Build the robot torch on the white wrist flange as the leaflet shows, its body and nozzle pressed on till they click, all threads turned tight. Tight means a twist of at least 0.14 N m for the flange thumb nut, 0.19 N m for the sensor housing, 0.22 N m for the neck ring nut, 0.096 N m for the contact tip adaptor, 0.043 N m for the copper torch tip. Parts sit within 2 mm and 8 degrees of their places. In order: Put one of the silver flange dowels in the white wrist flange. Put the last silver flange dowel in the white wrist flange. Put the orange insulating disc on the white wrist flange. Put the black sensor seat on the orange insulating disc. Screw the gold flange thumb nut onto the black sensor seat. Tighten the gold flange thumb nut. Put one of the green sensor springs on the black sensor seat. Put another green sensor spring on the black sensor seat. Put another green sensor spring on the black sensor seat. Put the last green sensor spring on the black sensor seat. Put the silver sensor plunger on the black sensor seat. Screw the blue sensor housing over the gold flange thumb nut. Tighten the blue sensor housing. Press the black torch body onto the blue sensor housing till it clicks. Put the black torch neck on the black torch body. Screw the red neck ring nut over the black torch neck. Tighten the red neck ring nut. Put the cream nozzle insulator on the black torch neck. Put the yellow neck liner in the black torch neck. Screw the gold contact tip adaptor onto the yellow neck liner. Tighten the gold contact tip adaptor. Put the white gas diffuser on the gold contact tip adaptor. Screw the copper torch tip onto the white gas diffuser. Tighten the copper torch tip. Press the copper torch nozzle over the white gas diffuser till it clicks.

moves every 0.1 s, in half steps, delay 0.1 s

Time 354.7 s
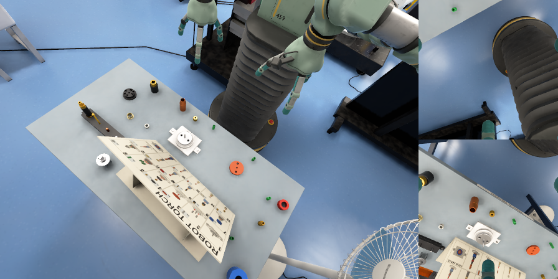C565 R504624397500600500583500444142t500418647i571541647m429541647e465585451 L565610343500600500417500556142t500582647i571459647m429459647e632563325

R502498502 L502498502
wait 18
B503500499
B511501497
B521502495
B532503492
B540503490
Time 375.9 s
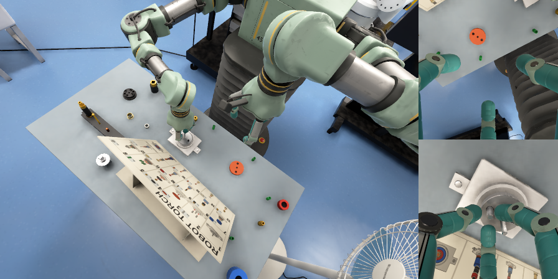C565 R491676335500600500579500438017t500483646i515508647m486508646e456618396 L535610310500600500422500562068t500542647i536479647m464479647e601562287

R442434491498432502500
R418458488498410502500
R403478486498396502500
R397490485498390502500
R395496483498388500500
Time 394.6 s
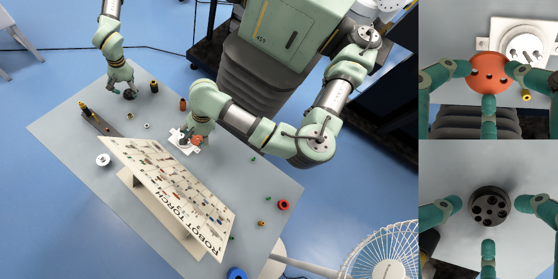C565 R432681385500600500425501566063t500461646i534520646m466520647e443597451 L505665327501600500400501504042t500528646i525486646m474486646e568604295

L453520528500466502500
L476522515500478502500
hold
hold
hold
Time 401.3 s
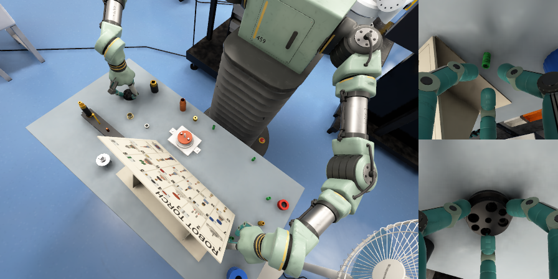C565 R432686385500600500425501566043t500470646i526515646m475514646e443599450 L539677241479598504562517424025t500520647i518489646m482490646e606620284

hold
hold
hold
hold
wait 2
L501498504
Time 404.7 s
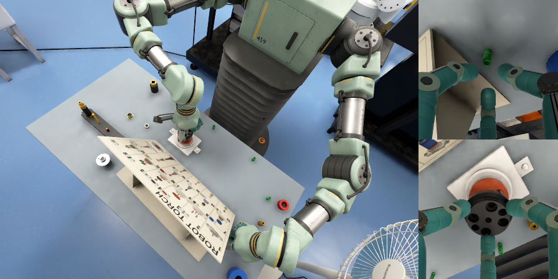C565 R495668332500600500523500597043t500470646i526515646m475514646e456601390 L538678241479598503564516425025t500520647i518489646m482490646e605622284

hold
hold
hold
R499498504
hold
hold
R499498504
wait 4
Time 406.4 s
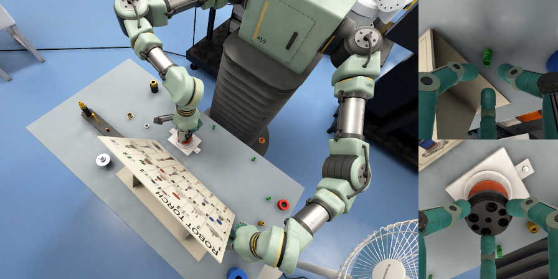C565 R495669332499600500521500598043t500470646i526515646m475514646e456602390 L538678241479598503564516425025t500520647i518489646m482490646e605622284

R501512504
R500512502
R500512502
R500512502
R500512502
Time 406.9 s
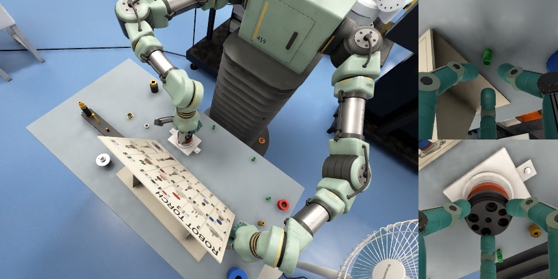C565 R495672333499600500521500598043t500470646i526515646m475514646e456603390 L538678241479598503564516425025t500520647i518489646m482490646e605622284

R500512502
R500512502
R501512504
R501510504
R501508504
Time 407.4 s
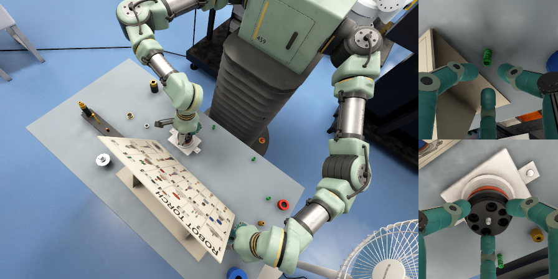C565 R495675333499600500521500598043t500470646i526515646m475514646e457605390 L538678241479598503564516425025t500520647i518489646m482490646e605622284

R500506502
R500506502
hold
hold
R500496502
Rm508494497
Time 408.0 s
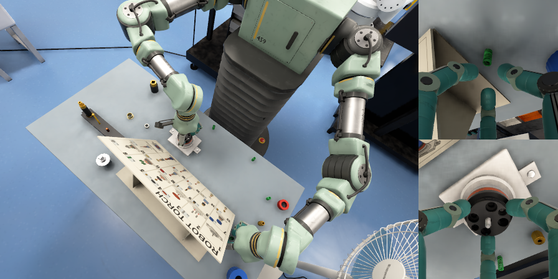C565 R495676333499600500521500598043t500470646i526515646m475514646e457606390 L538678241479598503564516425025t500520647i518489646m482490646e605622284

hold
hold
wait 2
Rt500504499i494496498m505497499
Rt500501500i499500500m501500500
Rt500499500i501501500m499501500
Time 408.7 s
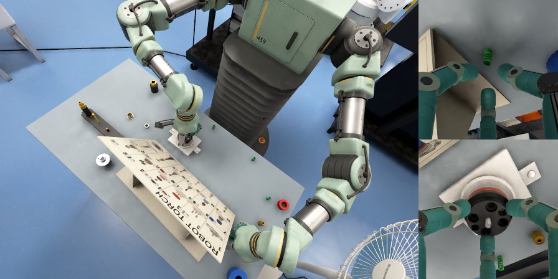C565 R495676333499600500521500598043t500470646i526515646m475514646e457606390 L538678241479598503564516425025t500520647i518489646m482490646e605622284

Rt500497500i503501500m498501500
Rt500496500i503501500m497502500
Ri503501500
Rm497502500
Rt500499500
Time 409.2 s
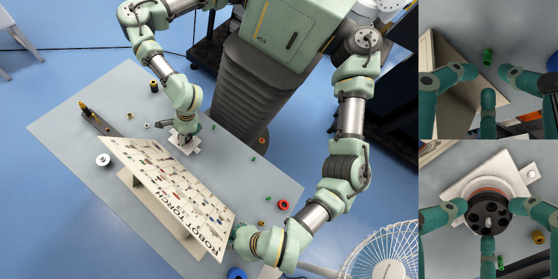C565 R495676333499600500521500598051t500466646i529517646m471516646e457606390 L538678241479598503564516425025t500520647i518489646m482490646e605622284

Rt500499500i501501500m498502500
hold
R501486504t500499500
R501466504
R503450510500488498500t500507500i494497500m507496500
R509444525500466500500t500511500i490494500m510494500
R516456544500440500500t500511500
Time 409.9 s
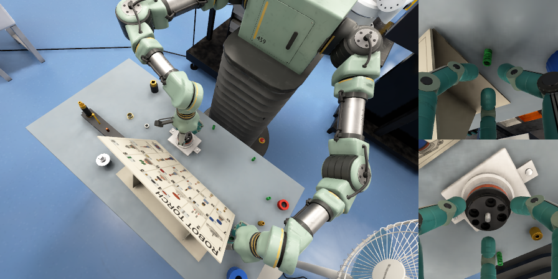C565 R495673333500600500520500598053t500465646i530517646m470517647e456604390 L538678241479598503564516425025t500520647i518489646m482490646e605622284

R522482564500418500500t500503499i496497499m504497499
R526508575500402500500t500501500i499499500m502499500
R529528581500394500500t500501500i498499500m502499500
R529538583500392500500t500506499i494497498m506497498
R529544581500392498500t500501500i499500500m501499500
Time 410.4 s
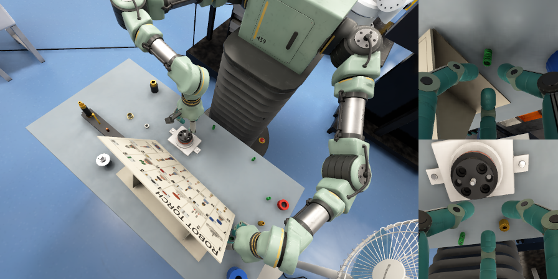C565 R499670343499600500470500595034t500475646i522512646m479512646e453598395 L538678241479598503564516425025t500520647i518489646m482490646e605622284

R528546573502398498500t500501499i498499499m503498499
R524546563502408500500t500499501i502501501m498501501
R518538548500428500500
R510524531500454500500i501501501
hold
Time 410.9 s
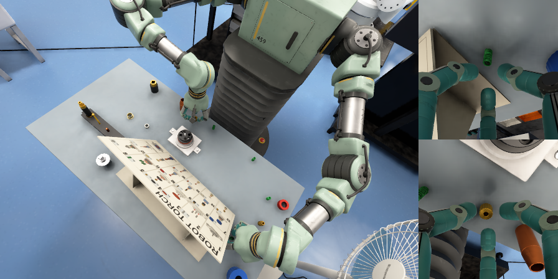C565 R504679356500600500418500557029t500477646i520511646m481511646e452599398 L538678241479598503564516425025t500520647i518489646m482490646e605622284

hold
R501500504
hold
hold
R500512502
R502526502
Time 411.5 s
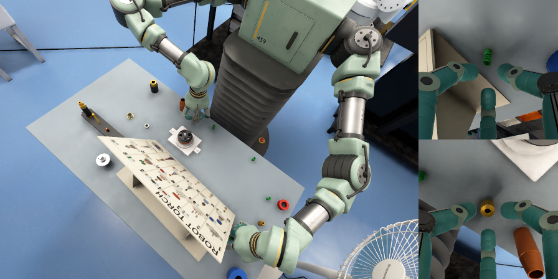C565 R505680358500600500413500549030t500477647i520512646m480511646e451600399 L538678241479598503564516425025t500520647i518489646m482490646e605622284

R502536502
R502534502
R500522502
R500512502
hold
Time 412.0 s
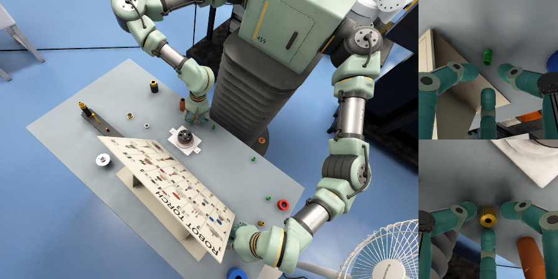C565 R505686358500600500413500549030t500477647i520512646m480511646e452604398 L538678241479598503564516425025t500520647i518489646m482490646e605622284

Rt500504500i497498500m503498500
Rt500505500i496498500m504498500
Rt500505500i496498500
Rt500505500i496498500m504498500
Rt500505500i496497500m504498500
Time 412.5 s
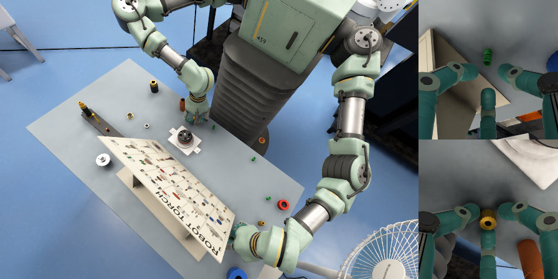C565 R505687358500600500413500549023t500481647i517510646m483510646e452604398 L538678241479598503564516425025t500520647i518489646m482490646e605622284

Rt500505500i496497500m504498500
Rt500500499i496497500m504498500
Rt500501499i499499499m501499499
Rt500506497i493496496m507495496
Rt500512495i487493492m513492492
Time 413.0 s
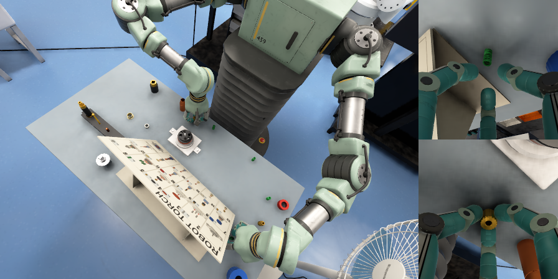C565 R505687358500600500413500549016t500484646i514508647m486508647e452604398 L538678241479598503564516425025t500520647i518489646m482490646e605622284

Rt500514494i484492491m516491491
hold
Rm515490491
Ri485491491
hold
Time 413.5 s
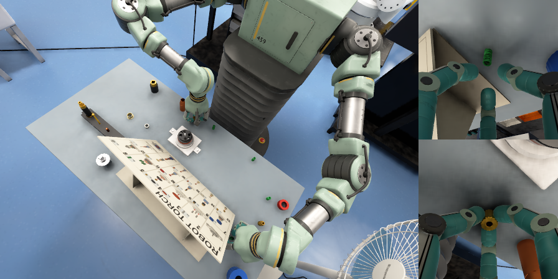C565 R505687358500600500413500549013t500487646i513508646m487508646e452604398 L538678241479598503564516425025t500520647i518489646m482490646e605622284

hold
R500478502500484500500
R500456498500464500500
R497438490500436500500
R494430483500414500500
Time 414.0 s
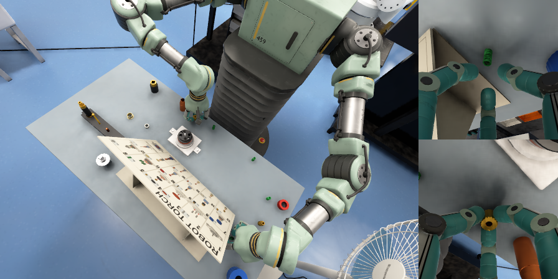C565 R505683358500600500408500540013t500487646i513507646m487508646e452602398 L538678241479598503564516425025t500520647i518489646m482490646e605622284

R488430469500400500500
R485434460500394500500
R481440450500392500500
R478448442500390500500
R476456437500390500500
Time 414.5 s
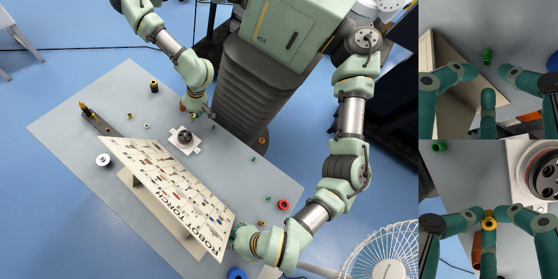C565 R502671351500600500403500476013t500487646i513507646m487508646e453587395 L538678241479598503564516425025t500520647i518489646m482490646e605622284

R475464433500390500500
R473472431500390500500
R473482431500390500500
R476500441500400500500
R482516454500416500500
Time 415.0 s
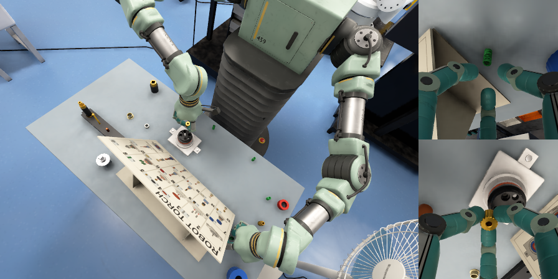C565 R497666339500600500438500422013t500487646i513507646m487508646e458578390 L538678241479598503564516425025t500520647i518489646m482490646e605622284

R488518473498444500500
hold
hold
R500500502
R500498502500498500500
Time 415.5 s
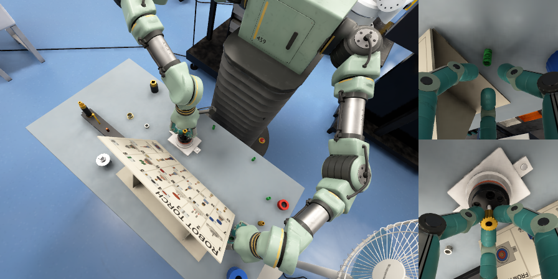C565 R495668333500600500471500404013t500487646i513507646m487508646e460579386 L538678241479598503564516425025t500520647i518489646m482490646e605622284

hold
R500498502
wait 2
R501500504i485492492
R501504504
R501506504
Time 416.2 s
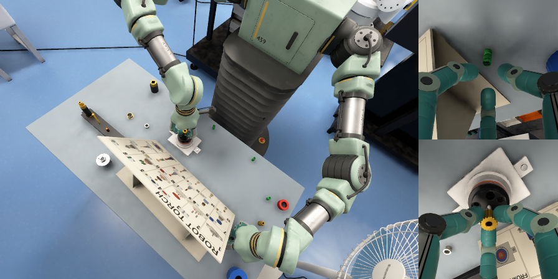C565 R495669333500600500472500404013t500487646i513508646m487508646e460579386 L538678241479598503564516425025t500520647i518489646m482490646e605622284

R501508504
R500508502
R500508502
R500508502
R500508502
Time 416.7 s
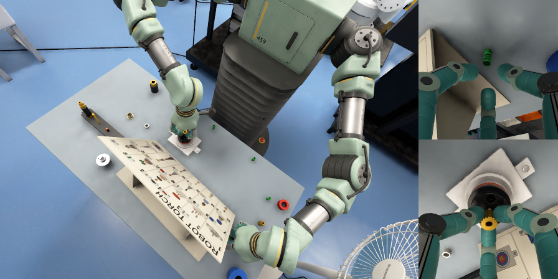C565 R495671333500600500472500404013t500487646i513508646m487508646e460580386 L538678241479598503564516425025t500520647i518489646m482490646e605622284

R500506502
R501506504
hold
R501502504
hold
hold
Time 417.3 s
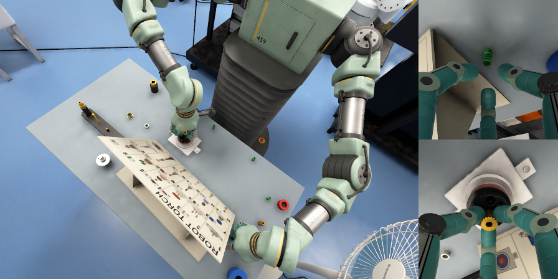C565 R495672333500600500472500404013t500487646i513508646m487508646e460581386 L538678241479598503564516425025t500520647i518489646m482490646e605622284

R501502504500546500500t500512493i484492491m515489490
R502502504500594500500
R502502502500634500500
R502502502500652500500
R502502502500658500500
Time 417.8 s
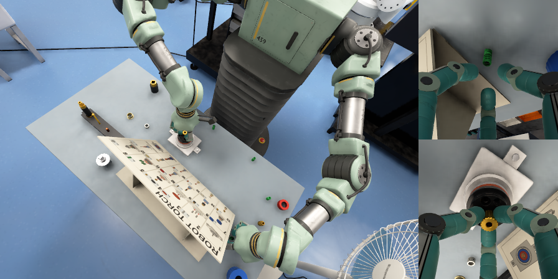C565 R495672333500600500433500426013t500487646i513508646m487508646e460583386 L538678241479598503564516425025t500520647i518489646m482490646e605622284

R502502502500660500500
R502502502500662500500
R500502502500662498500
R500502502500662500500
R500502502500660500500
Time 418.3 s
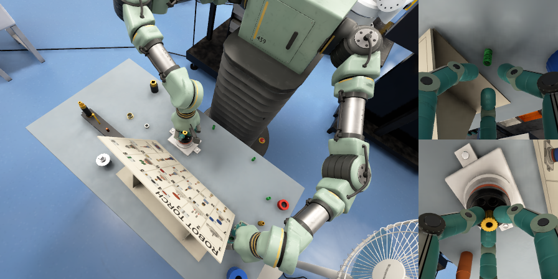C565 R495672332500600500401500510013t500487645i513508646m487508646e458588387 L538678241479598503564516425025t500520647i518489646m482490646e605622284

R500502502500660500500
R500502502498660500500
R500502502498662500500
R500502502500662500500
R500502502500662500500e499552504
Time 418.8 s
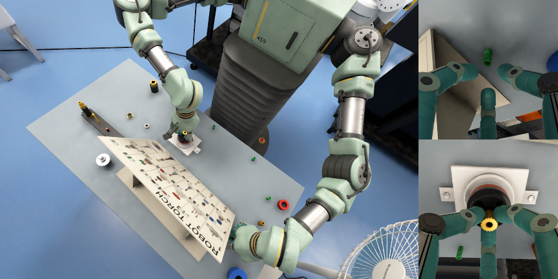C565 R495672332500600500460500591013t500487645i513508646m487508646e457594388 L538678241479598503564516425025t500520647i518489646m482490646e605622284

R498502502500662500500t500512494i484491490m516489490
R498502502500662500500
R499502504500660500500
R499502504500660500500
R501502504500662500500
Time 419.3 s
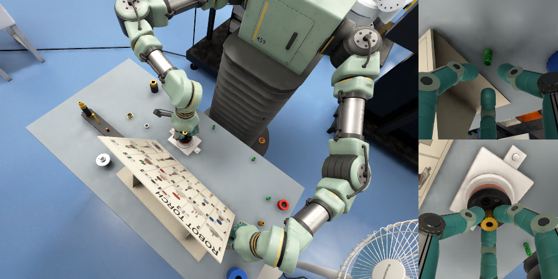C565 R495672332500600500568500574013t500487645i513507645m487508645e456602390 L538678241479598503564516425025t500520647i518489646m482490646e605622284

R501502504500662500500
R501502504500662500500
R501502504500662500500
R501502504500662500500
R501502504500662500500
